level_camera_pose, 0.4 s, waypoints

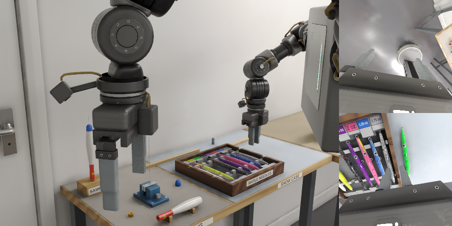R 330 481 1381, 0 100 0, 74 0 67, 24. L -63 234 496, 0 100 0, 22 0 98, 110. Camera 571, 0 26 97, 100 0 0
R582620595500600500574500567024 L484558374500600500522500598110

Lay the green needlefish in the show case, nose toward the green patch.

R590628601500600500574500567024
